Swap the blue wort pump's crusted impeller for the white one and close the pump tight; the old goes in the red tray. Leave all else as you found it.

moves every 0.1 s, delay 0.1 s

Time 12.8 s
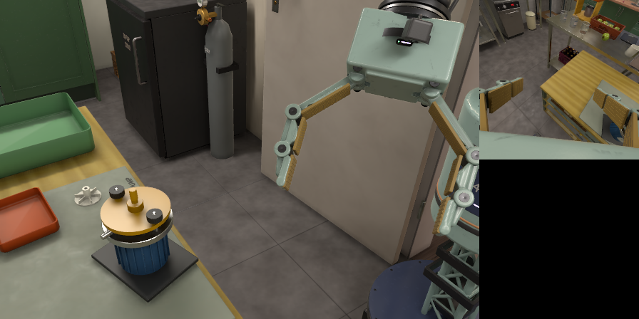C535 R535589349469570436408495539176e608426434

hold
R496500503501501499500
R489499507501501498460
R481498511502502496460
R476498514504503495460
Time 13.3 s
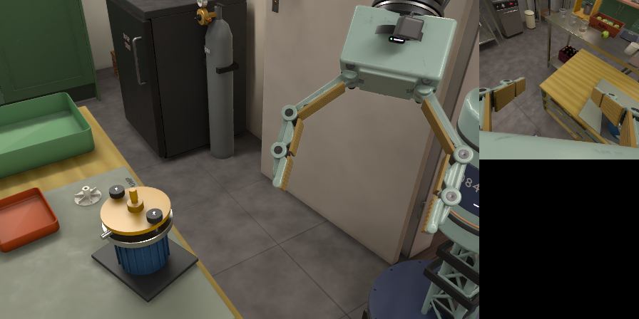C535 R532589351470571436408497540160e607426435

R474498515505504494460
R473498515505504494460
R473499515506505494460
R475499514506505494460
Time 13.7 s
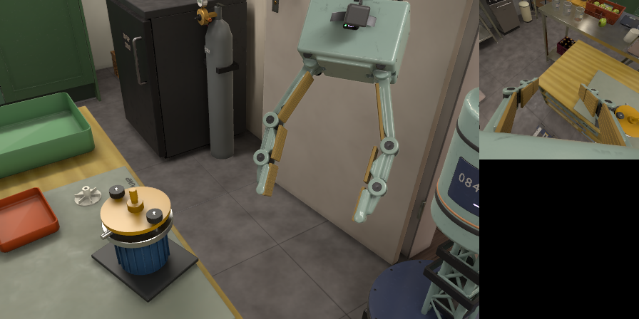C535 R521588357474577442410502544103e604426437

R476499514506505495460
R476500514506505495460
R477500513506506494466
R476501514507506494500
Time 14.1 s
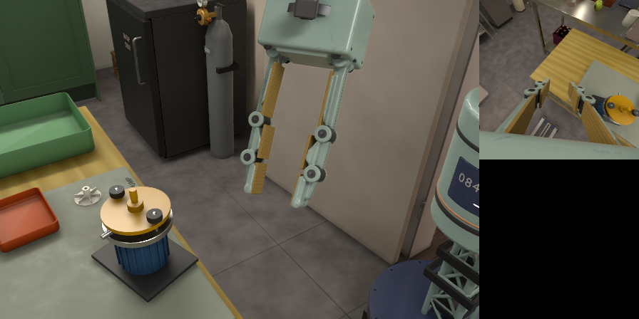C535 R511588363477584451414506550045e600427438

R474502516507506494500
R473503516508507493500
R469503518509508493500
R466504520510509492500
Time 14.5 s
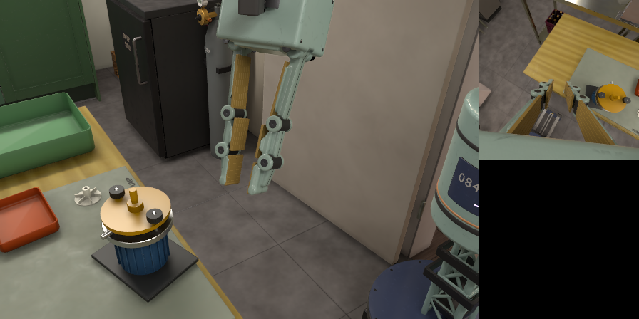C535 R500588369483590461419510558033e594430438

R461506523512511491500
R455509527514512491500
R450513529516513491500
R448519531516513491500
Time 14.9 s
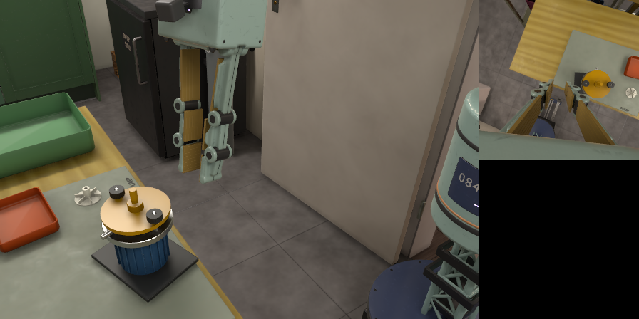C535 R483591379491597479430509571033e581437434

R451523529514512493500
R461529523512510496500
R474530515509507498500
R487528507
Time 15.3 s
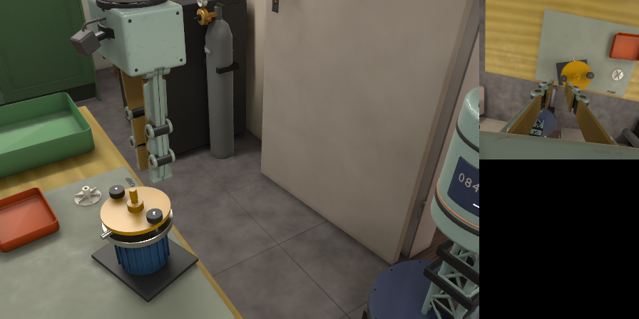C535 R465600390501600497443503582033e560453429

R496523503502501501500
R501514500
R501509499
R501505499
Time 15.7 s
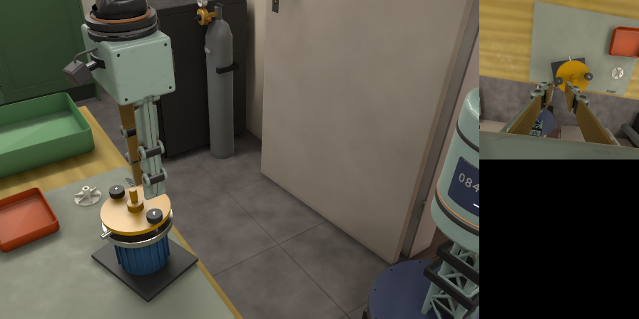C535 R462608391501600500444500583033e554459427

hold
R500501499
hold
hold
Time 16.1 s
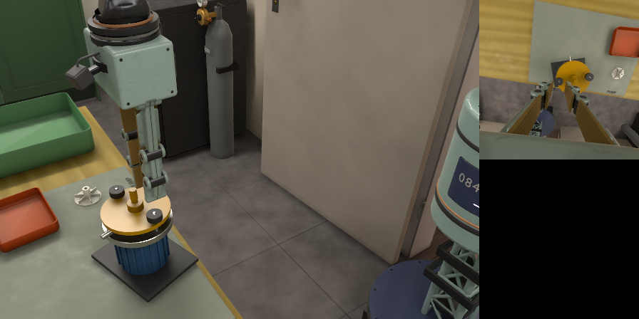C535 R463609391500600500444500583033e554459426

hold
R500509501
R501520501
R501529501
R501529500
